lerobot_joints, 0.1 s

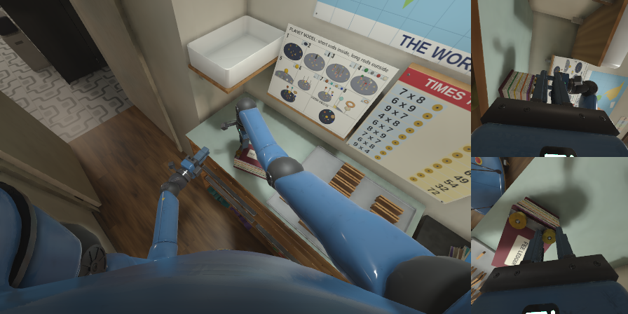R joints -22 46 42 0 -88 89, 637 11 112, 0 0 -100, 92 39 0, 27. L joints 14 -7 85 -77 45 -18, 557 178 140, 87 -49 0, 0 1 100, 13. Torso joints 746. Base. Camera 99 6 857, 52 4 -85, 8 -100 0
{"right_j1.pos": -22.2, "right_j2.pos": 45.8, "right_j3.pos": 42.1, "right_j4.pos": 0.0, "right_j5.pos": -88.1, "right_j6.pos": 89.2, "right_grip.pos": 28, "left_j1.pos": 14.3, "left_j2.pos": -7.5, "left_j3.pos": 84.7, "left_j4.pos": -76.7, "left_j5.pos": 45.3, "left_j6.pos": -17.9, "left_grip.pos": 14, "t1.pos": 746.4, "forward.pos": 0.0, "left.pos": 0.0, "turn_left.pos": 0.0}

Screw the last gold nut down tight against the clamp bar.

{"right_j1.pos": -22.2, "right_j2.pos": 46.1, "right_j3.pos": 41.4, "right_j4.pos": 0.0, "right_j5.pos": -87.7, "right_j6.pos": 89.7, "right_grip.pos": 44, "left_j1.pos": 14.3, "left_j2.pos": -7.4, "left_j3.pos": 84.6, "left_j4.pos": -76.7, "left_j5.pos": 45.3, "left_j6.pos": -17.9, "left_grip.pos": 14, "t1.pos": 746.4, "forward.pos": 0.0, "left.pos": 0.1, "turn_left.pos": 0.0}
